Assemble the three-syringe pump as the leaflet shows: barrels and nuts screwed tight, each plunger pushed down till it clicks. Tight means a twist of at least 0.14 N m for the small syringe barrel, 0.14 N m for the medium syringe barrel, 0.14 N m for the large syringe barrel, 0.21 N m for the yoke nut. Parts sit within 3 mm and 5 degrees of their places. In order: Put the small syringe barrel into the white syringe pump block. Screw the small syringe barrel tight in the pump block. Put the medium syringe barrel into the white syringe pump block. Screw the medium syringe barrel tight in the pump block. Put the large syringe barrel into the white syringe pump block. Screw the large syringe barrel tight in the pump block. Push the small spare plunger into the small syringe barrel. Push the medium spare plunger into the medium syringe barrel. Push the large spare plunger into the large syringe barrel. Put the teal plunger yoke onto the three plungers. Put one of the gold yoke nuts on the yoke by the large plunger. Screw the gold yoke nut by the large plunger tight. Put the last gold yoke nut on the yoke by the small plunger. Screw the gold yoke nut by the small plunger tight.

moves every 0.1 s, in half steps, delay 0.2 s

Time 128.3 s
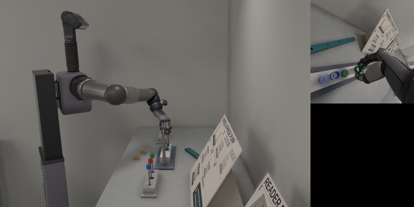C512 R508614624500600500554500416019t509523604i520556605m505555604r492536547e456557581

R499500502t500499500
R499500502503496500500t501495500i500504500m500505500r500499503
R499502502504488498500t502494500r500498505
R497502500508478497500t503495501i500504500m500505501r500498506
R498504499511468496500r500499505
R498504499512462495500
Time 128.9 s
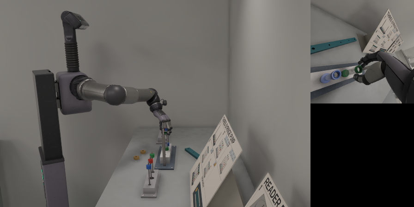C512 R509615624501600501557501418029t510518604i520560605m505560604r492534551e456557580

R498506499514458493500r500500502
R498506499515456492500
R498506499517456493500
R500506500517456493500
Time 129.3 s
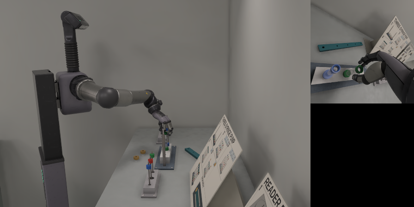C512 R509616624502600509573504432032t512517605i520562605m505562605r492534555e449558575

R500506500515456495500
R500508500515456495500
R500508500515456495500
R500508500517456493500
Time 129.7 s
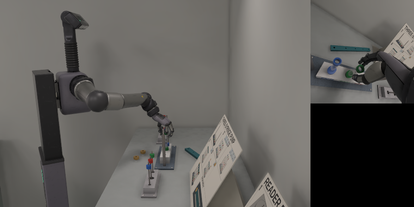C512 R509617624502598519588507454032t512517605i520562605m505562605r492534555e439561570

R500506500515456492500
R501506498515456492500e462500489
R501506498515456492500
R501506498517456493500
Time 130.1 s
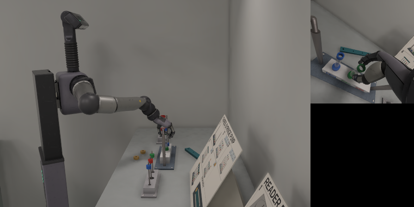C512 R509618624500596528597507478032t512517605i520562605m505562605r492534555e431562567

R501506498517456493500
R503506500515458495500
R503510500514460493500
R502528501511470494500
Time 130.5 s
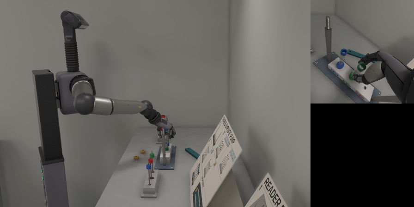C512 R509620624495593536600504504032t512517605i520562605m505562605r492534555e427562566

R502556501
R500570500
R499566502
R499546502
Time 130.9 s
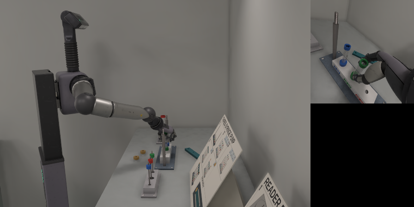C512 R509625624492591540598500520032t512517605i520562605m505562605r492534555e428562566

hold
hold
hold
hold
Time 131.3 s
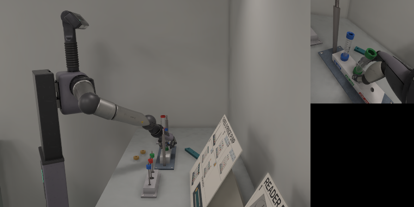C512 R509633624492591540598500520032t512517605i520562605m505562605r492534555e431562567

hold
hold
R500500503
R502500504
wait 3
R496498502
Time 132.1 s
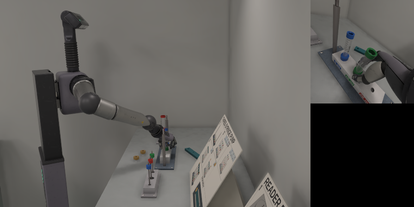C512 R509633624492591540598500520032t512517605i520562605m505562605r492534555e432562567

R494500500t500505500i500496500m500496500
Rt500506500m500495500
Rt500506500i500496500m500495500
Rt500505500i500496500m500495500
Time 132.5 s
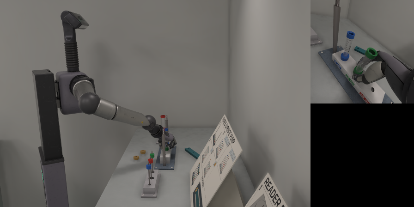C512 R509633624492591540598500520028t512519605i520560605m505560605r492534555e431562567

Rt501500500i500496500m500495500
Ri500496501m500500499
Rt500504499i499500500m500498499
Rt501513497i499497499m500495498r500500499
Rt501521494i499493497m500491497r500500498
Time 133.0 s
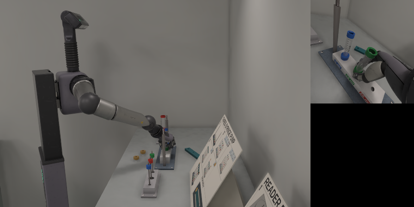C512 R509633624492591540598500520022t513521605i520555606m505556605r492534555e431562567

Rt502522493i499491497m499490497r500500497
R499498502500502500500m499489496
R499500502499514502500r500500498
R497500500499530502500t503521493r500500498
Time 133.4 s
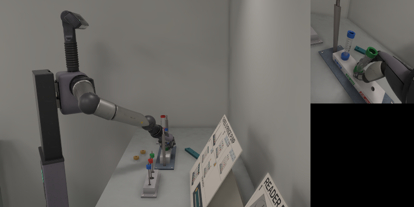C512 R508633624492591540598500520019t512524605i520555605m505556605r492534553e431562567

R496500502499540502500t503523492i498490497m500488496r500500498
R497500500500546500500m500488495r500500498
R497500500500548500500r500500498
R497500500500546500500t506522492m499486494r500501498
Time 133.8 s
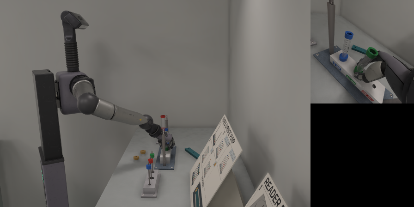C512 R508633624497591540600501505018t511524604i520554605m505557606r492534550e430562567

R498500499500534500500
hold
hold
Rt509522492i499494498r500501499
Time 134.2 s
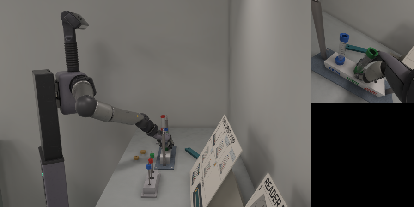C512 R508633624507591540598500482017t509525604i520553605m505557606r492535548e428565566

hold
hold
R499502502499514502500
R499502502499526502500
R499502502500526500500
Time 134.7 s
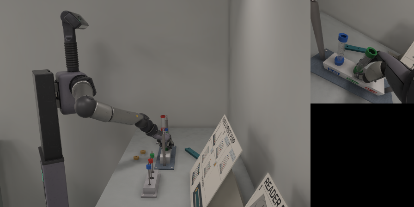C512 R508633624508591540598500480016t509525604i520552604m505556606r492536547e427565566

Rt510522492r500501499
hold
R500502500499504502500
hold
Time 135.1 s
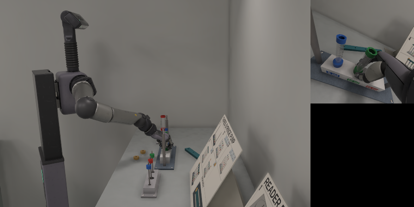C512 R508633624513591539595500469016t509525604i520552604m505556606r492536547e427567567

Rt511522492
hold
R502502501499508502500
R500502503500522503500t512522491
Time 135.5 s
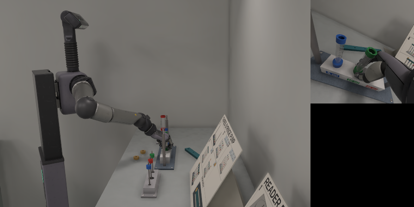C512 R508633624514591539595500468016t509525604i520552604m505556606r492537546e428567567

R499502502499528502500
hold
R500502503
Rt512522491i497492497
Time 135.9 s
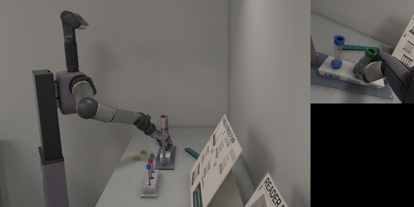C512 R508633623517591537591500459016t510525604i521552604m505555605r492537546e429567567

hold
hold
R500502503500516503500t513523491i498492498
R499502504502528501500
R499502504502526501500
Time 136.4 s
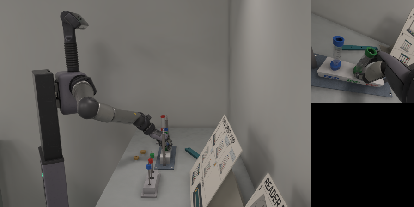C512 R508633623519591536590499456016t510525604i520552604m505555605r492537546e429567567

hold
hold
hold
hold
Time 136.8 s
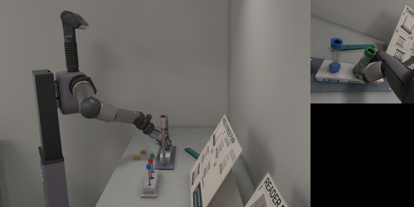C512 R508633623523591534584499446016t509525604i520552604m505555605r492537546e432567568

R500500503500500500500
hold
hold
hold
R500500503500500500500
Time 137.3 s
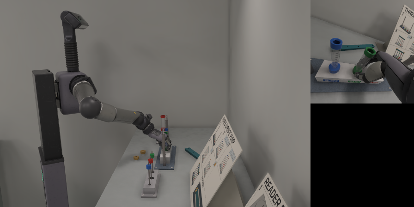C512 R508633623524591534584499445016t510525604i520552604m505555605r492537546e431567568

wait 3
Rt511522492
Rt507511498i499496499m500494498
Rt500499500i500501500m500501500
Rt500498500i500502500m500502500
Rt501497500i500503500m500503500
Rt501497500i500504500m500504500
Rt502495500i500506500m500505500r500499502
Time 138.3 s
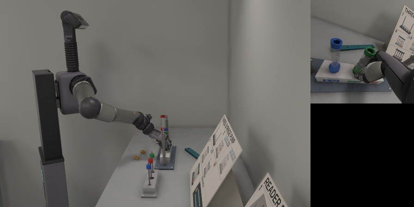C512 R508633623524591535584498446019t509523604i520554605m505556606r492537546e431567568

Rt502496500i500506501m500502500r500498505
Ri500503501r500498506
Rt502499500r500498505
Rr500499504
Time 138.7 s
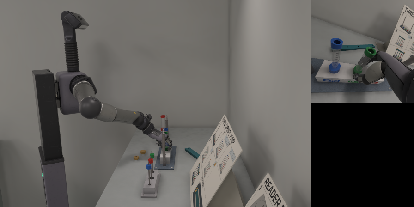C512 R508633624524591535584499446029t511519604i520560605m505561605r492535548e431567568

Rr500500503
hold
hold
R500476503499502504500
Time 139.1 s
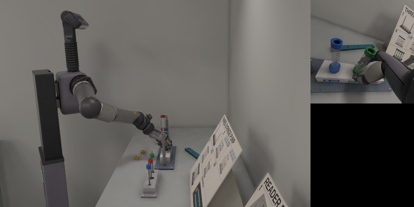C512 R508633624524591535584499445030t512518604i520561606m505560605r492534555e431567568

R502452504
R502422504
R500404506
R500396513496496499500
R499400523490490499500t500496501i500504500m500505500
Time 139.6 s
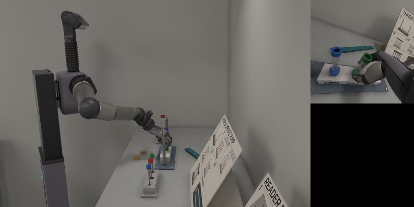C512 R508627624523591534583500445030t512518604i520561606m505560605r492534555e430567567

R500408537481480497500t500495501i500505500m500506500
R499414550474474496500t500495500
R499420560470468495500
R499424562469466497500
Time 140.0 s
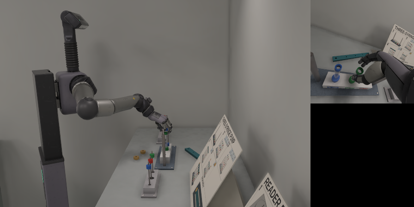C512 R508610626522593531586497449036t512515605i520564606m505564605r492534555e429567567

R498430567467466495500
R498436570467466495500
R498446572467466495500
R498454575469464497500
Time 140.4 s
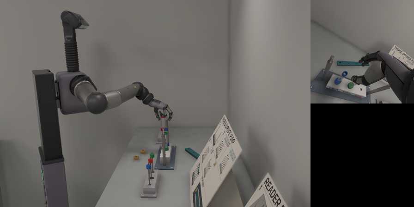C512 R508598636519597518594488467041t512512604i520566606m505566605r492534555e439562570

R498468572476462498500
R498478570484458500500
R498490567490454502500
R499496568495454503500
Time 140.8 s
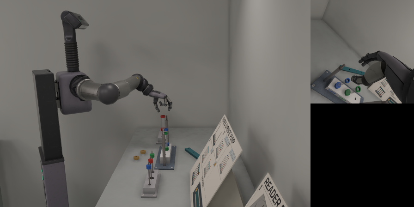C512 R508590647519598504598481489041t512512604i520566606m505566605r492534555e450554576

R499506571496452505500
R500514574496452505500
R498518575496452505500
R498522575496454505500
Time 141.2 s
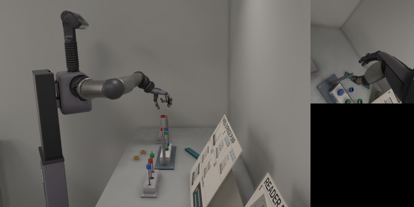C512 R508589658516599504597483516041t512512604i520566606m505566605r492534555e455550580

R498522575495454503500
R497524577495454503500
R497524577496452505500e536492544
R497524577496452505500
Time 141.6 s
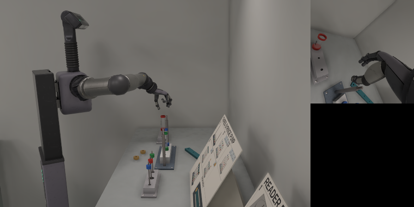C512 R508592670512599505590487542041t512512604i520566606m505566605r492534555e461547586

R498524575496452505500
R498522575495454503500
R498522575495454503500
R497524577496454505500
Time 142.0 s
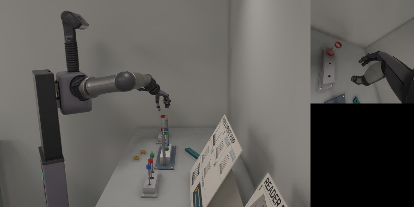C512 R508597683508600505575491565041t512512604i520566606m505566605r492534555e467545593

R497524577496454505500
R497524577496452505500
R500522577496452505500e532516570
R498522575495452503500
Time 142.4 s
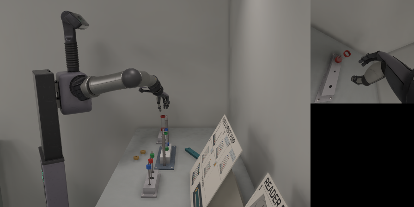C512 R508601695504600503555495583041t512512604i520566606m505566605r492534555e473543604

R498522572495454503500
R498524567496458502500
R497528550497470503500
R497532531499482502500
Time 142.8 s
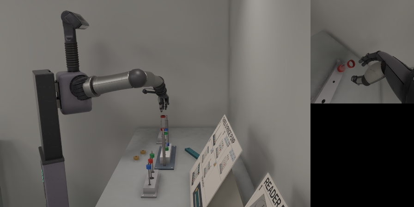C512 R508605708501600501531499595041t512512604i520566606m505566605r492534555e478545616

R497526513
hold
R499504502
hold
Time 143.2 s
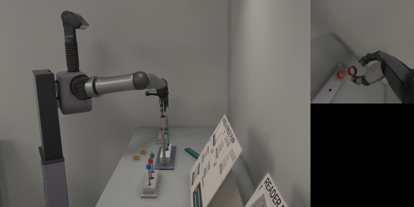C512 R508610714500600500518501598041t512512604i520566606m505566605r492534555e480549623

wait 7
R496498499
hold
hold
hold
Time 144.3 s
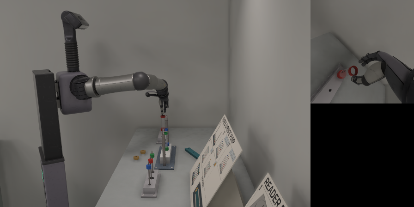C512 R508610714500600500518500598041t512512604i520566606m505566605r492534555e480550623

hold
R496512502
R496526502
R496534502
R496532502
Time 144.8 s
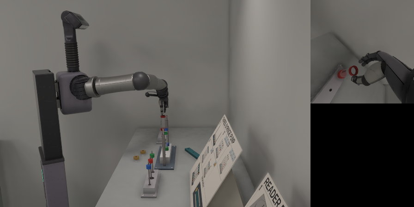C512 R507611714500600500518500598041t512512604i520566606m505566605r492534555e480550623

R496522502
hold
hold
R499500502t500505500i500495500m500495500
